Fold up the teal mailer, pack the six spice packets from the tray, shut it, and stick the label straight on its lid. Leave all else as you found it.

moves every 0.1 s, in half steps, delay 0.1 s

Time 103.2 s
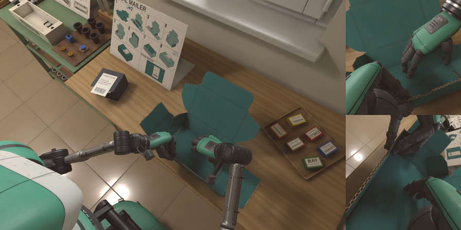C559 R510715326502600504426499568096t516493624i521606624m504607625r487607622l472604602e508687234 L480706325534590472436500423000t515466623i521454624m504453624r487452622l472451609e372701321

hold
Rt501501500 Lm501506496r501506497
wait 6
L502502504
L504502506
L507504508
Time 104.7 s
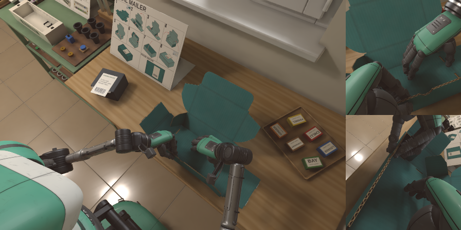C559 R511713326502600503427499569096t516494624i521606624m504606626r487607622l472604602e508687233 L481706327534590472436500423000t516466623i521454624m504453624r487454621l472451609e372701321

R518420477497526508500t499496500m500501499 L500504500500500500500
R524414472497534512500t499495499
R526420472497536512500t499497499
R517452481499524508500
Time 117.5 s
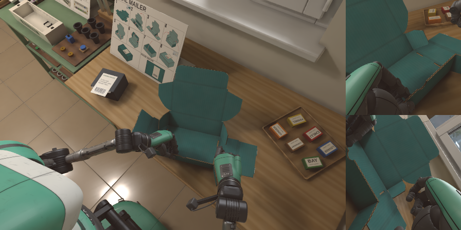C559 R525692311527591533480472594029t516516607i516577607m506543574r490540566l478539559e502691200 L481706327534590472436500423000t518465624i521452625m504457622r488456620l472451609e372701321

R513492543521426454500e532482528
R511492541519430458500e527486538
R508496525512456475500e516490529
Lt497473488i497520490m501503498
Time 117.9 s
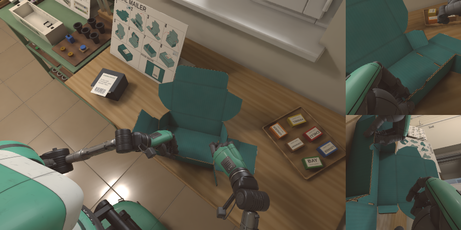C559 R528689321529575560426478564029t516516607i516577607m506543574r490540566l478539559e509686205 L481706327534590472436500423000t518466624i521452625m504457622r488456620l472451609e372701321

hold
R500500500500500500500
hold
hold
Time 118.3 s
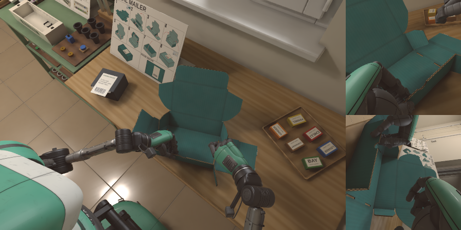C559 R528689322527573563421479558029t516516607i516577607m506543574r490540566l478539559e510686207 L481706327534590472436500423000t518466624i521452625m505456623r488456620l472451609e372701321

Rt501498504i500503506m500500504r500500501
Rt502491512i500512514m499501520r500498512l501498506
Rt501482516i502522516m498522542r498509538l501500526 Lt496474489
Rt497476511i504523509m498555544r497539553l497523546
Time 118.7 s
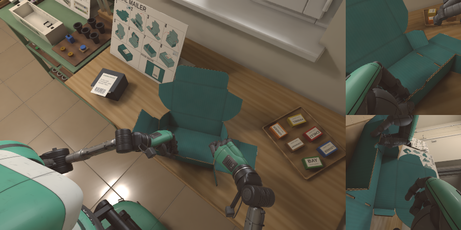C559 R528689322527573563421479558039t517511615i516586619m506543588r490538574l479538563e510686207 L481706327534590472436500423000t518466624i521452625m505456623r488456620l472451609e372701321

Rt499482505i505514503m499554529r496564541l492559539
Rt499490500i503505500m500537509r498550518l492562516
Rt500496499i502501500m500518500r501527501l496538498
Rr501513498l500515494
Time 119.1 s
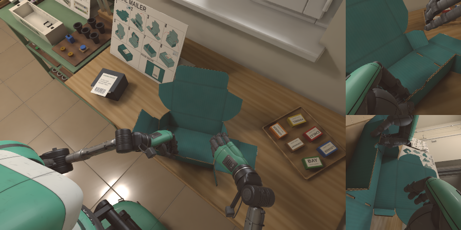C559 R528689322527573563421479558096t516489623i521605624m504599626r486597623l472595607e510686207 L481706327534590472436500423000t518466624i521452625m505456623r488456620l472451609e372701321

Rl500506497
hold
Rl500502499
hold
hold
hold
hold
Lt495474489
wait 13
Lt494474489
hold
hold
hold
hold
hold
hold
hold
hold
hold
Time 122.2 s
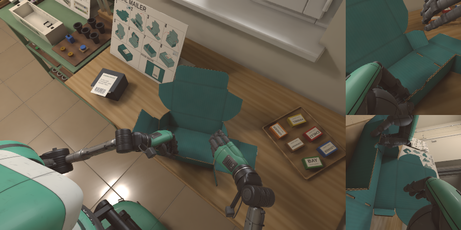C559 R528689322527573563421479558096t515488623i521606624m504606625r487607622l472604602e510686207 L481706327534590472436500423000t517466624i521452625m505456623r488456620l472451609e372701321

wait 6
R488494495500522526500 L500506502
R477490490500546550500 L500506504
R473488490501554560500 L500504504
R473488490501554562500e457532483
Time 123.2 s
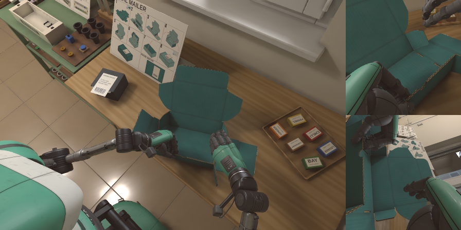C559 R525688321522579558443463573096t515488623i521606624m504606625r487607622l472604602e507687204 L481706327534590472436500423000t517466624i521452625m505456622r488456620l472451609e373700321

R473488490501556562500e447538492
R473488490501556560500e440540503
R475488488501554560500e435542513 Lt493474488i497520489
R477494488500550556500e431540519
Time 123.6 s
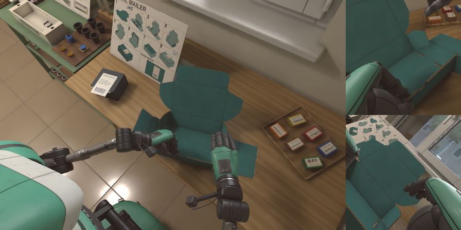C559 R518685318507585553498447585096t515488623i521606624m504606625r487607622l472604602e496695202 L481706328534590472436500423000t517466624i521452625m505457622r488456620l472451609e373700322

R485516493499532536500e446526508
R494538500
R498550502
R500550500
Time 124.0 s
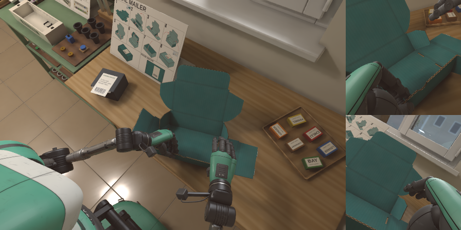C559 R515690317498585552526450583096t515488623i521606624m504606625r487607622l472604602e485701203 L481706328534590472436500423000t517467624i521453625m505457622r488456620l472451609e373700322

R500550500
R500546500
R500528500
R502508500
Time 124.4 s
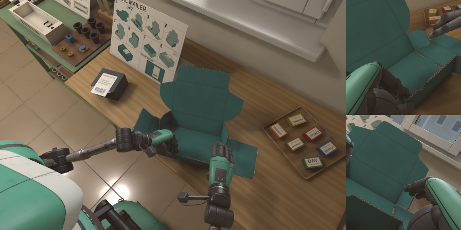C559 R516701317498585552525450583096t515488623i521606624m504606625r487607622l472604602e481701199 L481706328534590472436500423000t517467624i521453625m505457622r488456620l472451609e373700322

R516500495
R529500492
R536500495
R536498499
